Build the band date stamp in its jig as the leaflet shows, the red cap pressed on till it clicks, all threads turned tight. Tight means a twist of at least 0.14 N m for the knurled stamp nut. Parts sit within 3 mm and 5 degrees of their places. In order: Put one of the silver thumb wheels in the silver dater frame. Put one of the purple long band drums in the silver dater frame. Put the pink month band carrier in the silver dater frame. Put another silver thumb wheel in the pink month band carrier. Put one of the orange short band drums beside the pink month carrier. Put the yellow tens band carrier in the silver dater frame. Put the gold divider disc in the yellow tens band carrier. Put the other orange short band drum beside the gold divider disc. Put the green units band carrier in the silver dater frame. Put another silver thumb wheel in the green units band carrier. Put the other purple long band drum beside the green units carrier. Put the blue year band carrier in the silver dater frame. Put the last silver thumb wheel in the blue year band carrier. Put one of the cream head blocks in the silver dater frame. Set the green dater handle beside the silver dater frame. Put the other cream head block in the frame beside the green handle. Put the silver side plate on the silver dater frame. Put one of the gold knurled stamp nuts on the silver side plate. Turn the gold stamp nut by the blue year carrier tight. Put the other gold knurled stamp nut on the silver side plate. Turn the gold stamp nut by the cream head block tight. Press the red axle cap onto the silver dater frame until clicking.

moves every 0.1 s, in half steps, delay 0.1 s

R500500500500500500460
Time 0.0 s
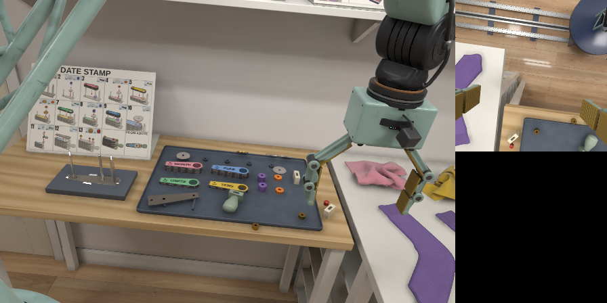C531 R574604385500600500400500507176e524418350

R503498506500498500460
R509494515500494500460
R520484531500484500500
R533474549500470500460
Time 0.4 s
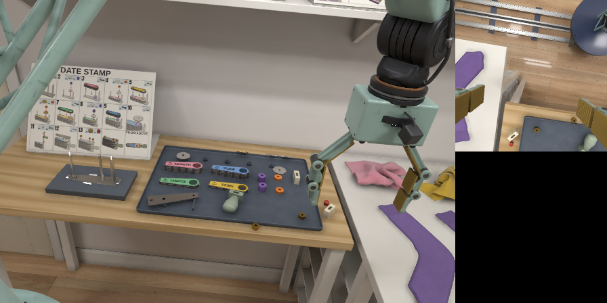C531 R576602389500600500400500501152e524419351

R544468563500458500460
R549466571500450500460
R544468567502454500460
R536472555502466498460
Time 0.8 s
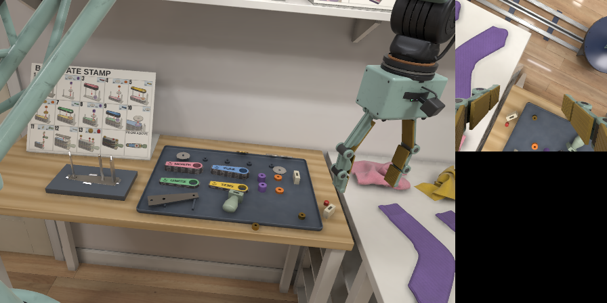C531 R585596401499600499404499471113e525421355

R525482538502478498460
R517488526502488498468
R511494514502494498500
R505496507
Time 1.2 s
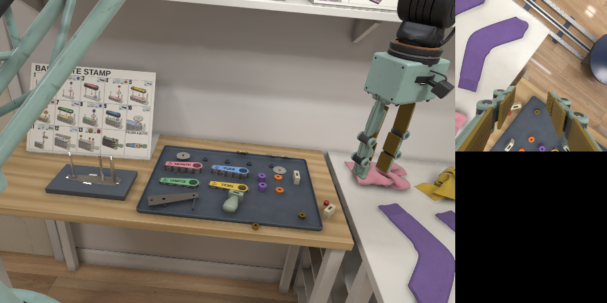C531 R590592409500600499410499457060e525423358

hold
R500498500502500500500
R500498500
hold
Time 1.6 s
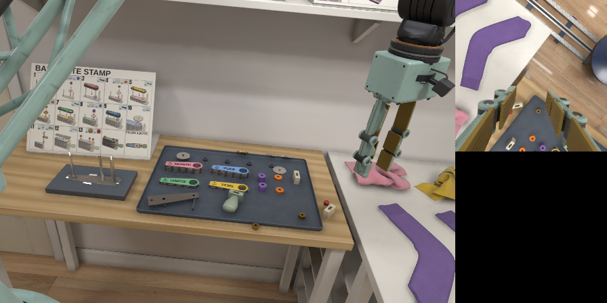C531 R590591410500600500410500457060e525423358

hold
B500504500
B500515500
B500530500
B500543501
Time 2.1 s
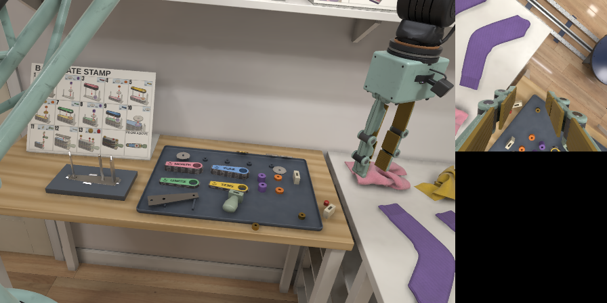C531 R587592410499600500410499457060e519423358

B500551501
B500554501
B500552500
B500545500
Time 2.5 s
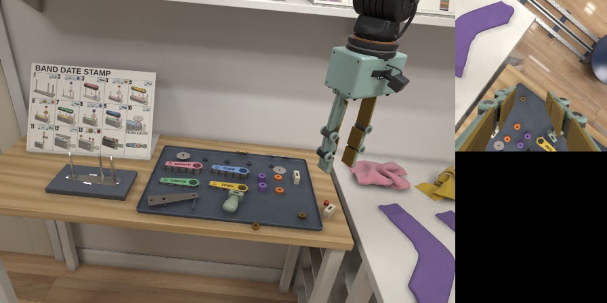C531 R567592412500600500410500456060e502423360

B500533500
B500518500
hold
hold
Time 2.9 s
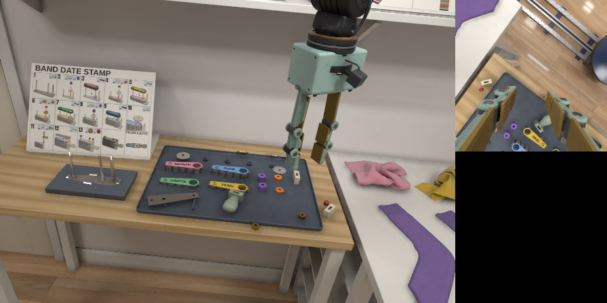C531 R551591413501600500410501456060e486423361

hold
hold
hold
hold
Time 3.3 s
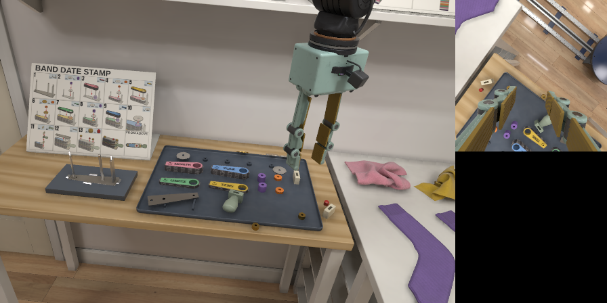C531 R552592413500600500410500456060e487423361

R500502500
R500508500e500508500
R500520500e500520500
R500532500e498532500
R500540500e500540500
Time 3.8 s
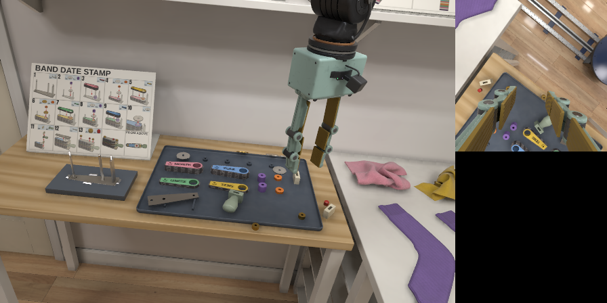C531 R552596413500600500410500456060e487427361

R500548500e502544502
R500550500e503544504
R500546500e502542502
R500540500e500540500
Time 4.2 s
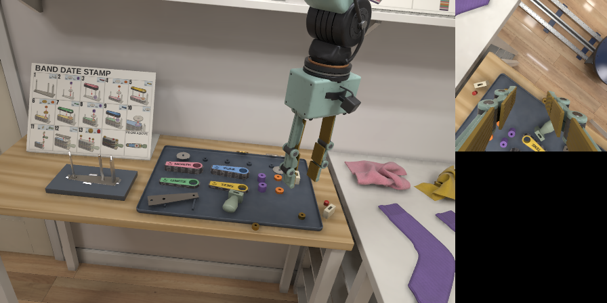C531 R552605413500600500410500456060e488434361

R500540500e500540500
R500538500e498538498
R500540500e498540500
R500542500e500542500
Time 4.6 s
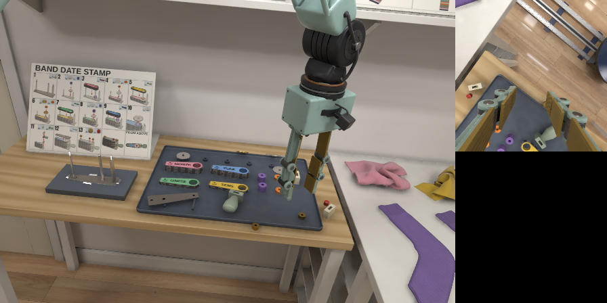C531 R552615413500600500410500456060e488445362

R500544502e500542500
R500538500e498540500
R500538500e498538498
R500540500e500540500
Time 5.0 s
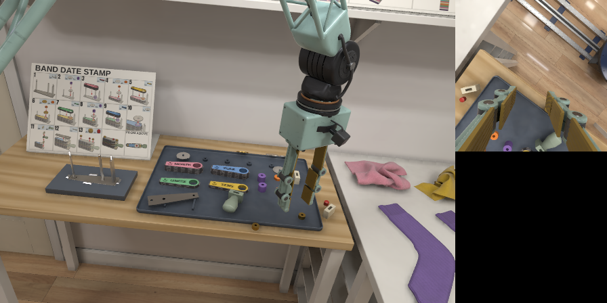C531 R552624413500600500410500456060e488454362

R500542500e500540500
R500538500e500540498
R500540500e500542498
R500544500e500542500
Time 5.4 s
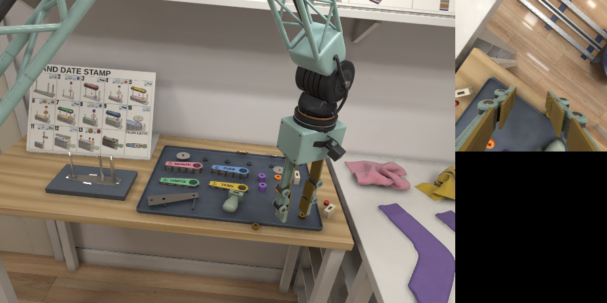C531 R552633413500600500410500456060e488463361

R500542500e500540500
R500536500e498538498
R500528500e493534495
R500518500e495524497
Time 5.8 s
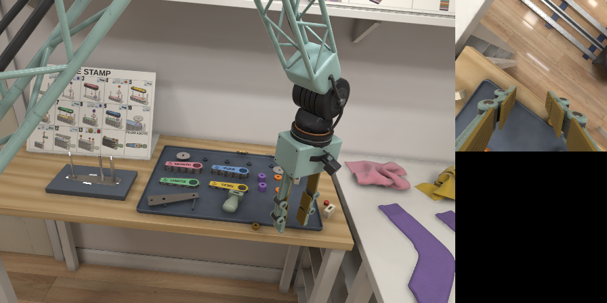C531 R552641413500600500410500456060e487472361

hold
hold
hold
hold
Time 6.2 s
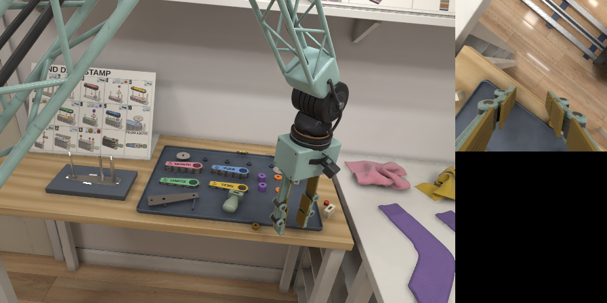C531 R552641413500600500410500456060e487473361

hold
R502500512
R503500528
R503498554
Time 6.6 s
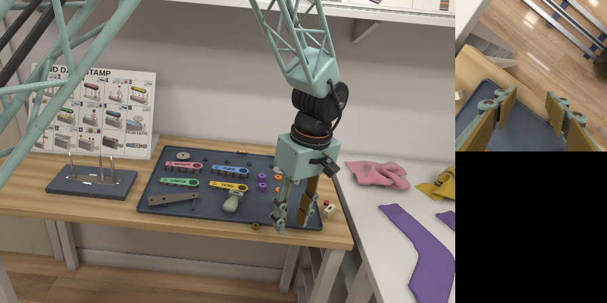C531 R552641415500600500410500456060e487473361

R505496576
R509496596
R508498606
R509496610
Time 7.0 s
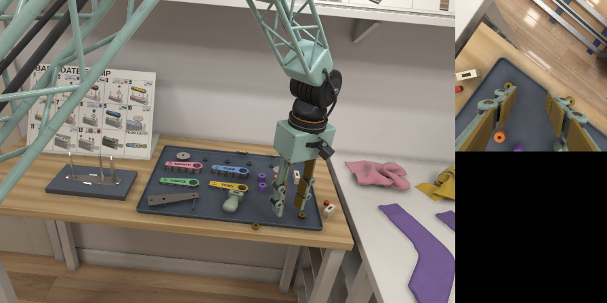C531 R554640435500600499410499456060e488481373

R509496610
R509496610
R509498612
R509498612
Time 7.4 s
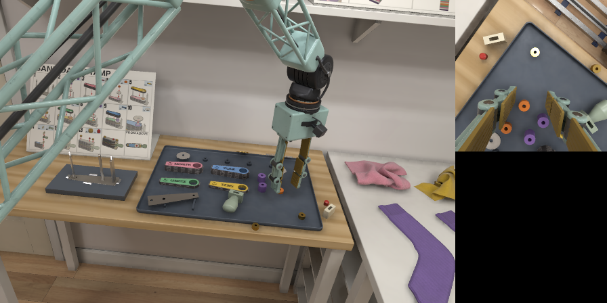C531 R555639456499600498410499456060e488489383

R511500610
R510504606
R509508600
R507514584
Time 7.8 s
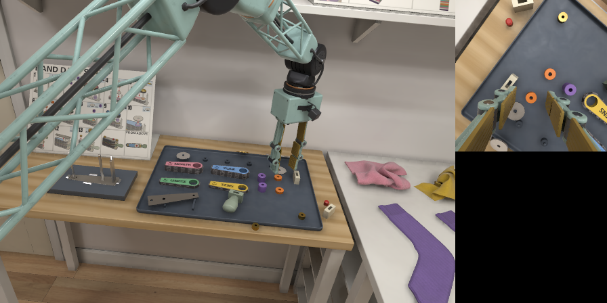C531 R557639479499600498410498456060e489503396

R505518564
R505520540
R504518522
R503514508
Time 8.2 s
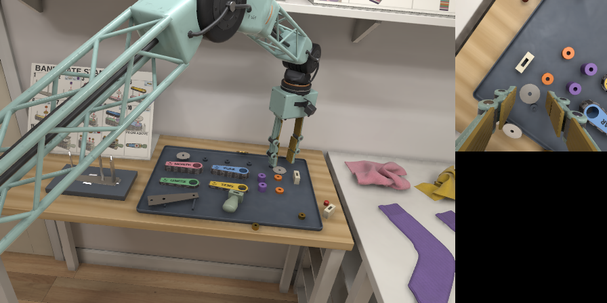C531 R558643492500600498410499456060e491516406

hold
R500502500
hold
hold
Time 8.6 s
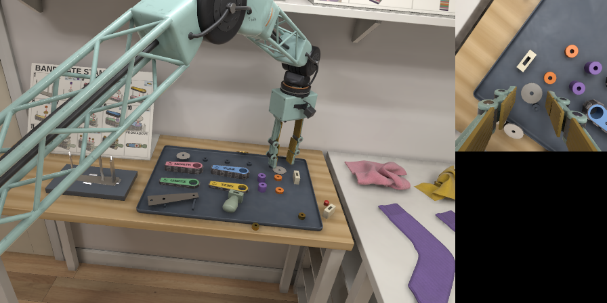C531 R558644492500600500410500456060e491516406

hold
R500506500
R500516500
R500526500
R500530500
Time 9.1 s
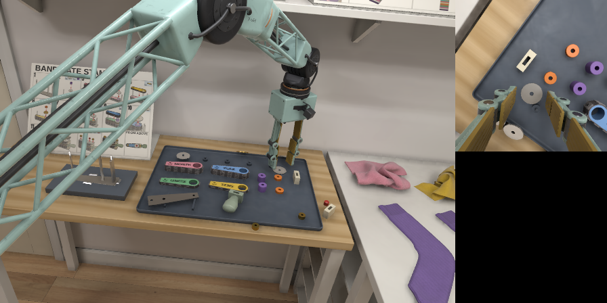C531 R558645492500600500410500456060e491516406

R500524500
R500516500
hold
R500504500
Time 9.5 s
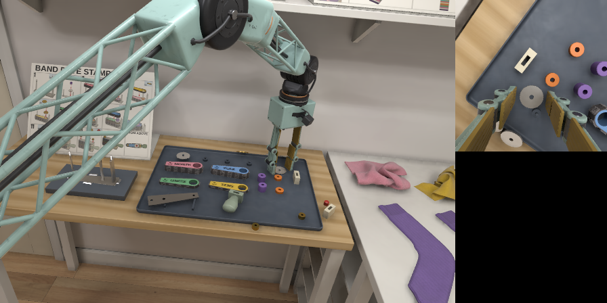C531 R558650492500600500410500456060e492518407

hold
hold
R498504500500500500476
hold
hold
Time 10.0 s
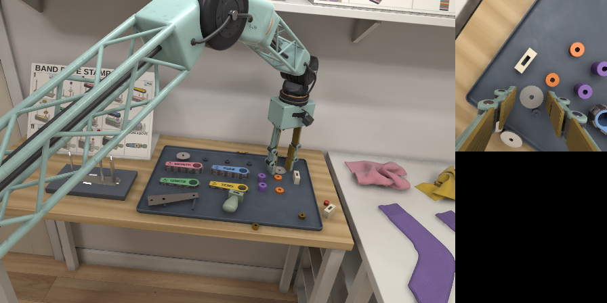C531 R558650492500600500410500456052e492518407

R500504500
hold
hold
R500498500
R500486500
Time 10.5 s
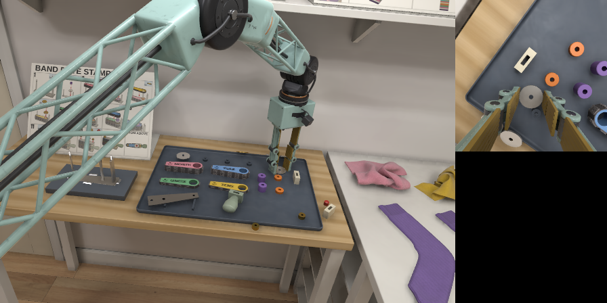C531 R558650492500600500410500456045e492518407

R495468497500502500500
R486448492500504500500
R467444484500510500500
R440450470498520500500
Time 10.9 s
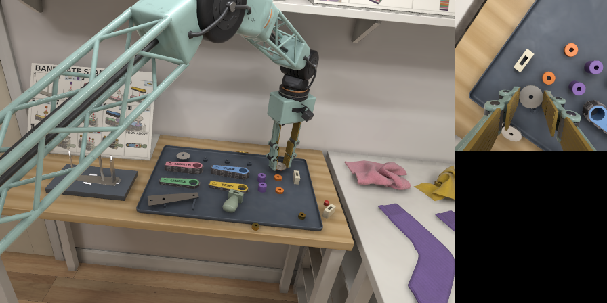C531 R557644491500600500409500458045e490514405

R420462459498528500500
R411470453498534500500
R407480453496536503500
R405484456497540505500
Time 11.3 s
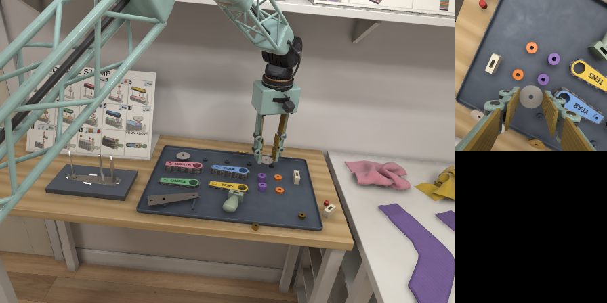C531 R539635482502600502402502480045e475491396

R404486460497544505500
R400486465497546505500
R399486469497548505500
R400486473497550505500
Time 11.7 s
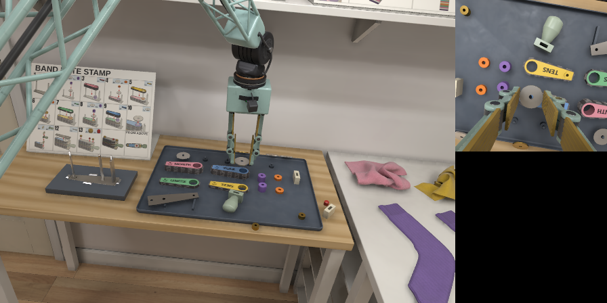C531 R517632473502600501401502514045e463478390

R398486475497552505500
R397486481497552505500
R396484484499552504500
R396486486499554504500
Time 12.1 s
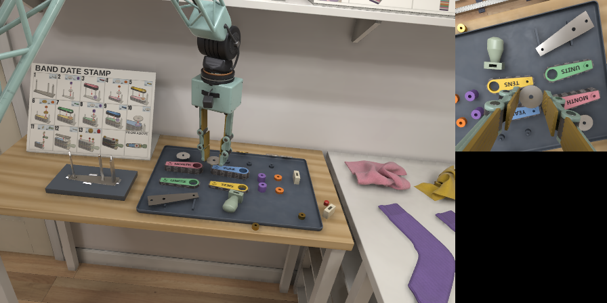C531 R498629469502600501412501547045e453471387

R396486488499554504500
R397486490499552504500
R395486490499550504500
R395486492499550504500
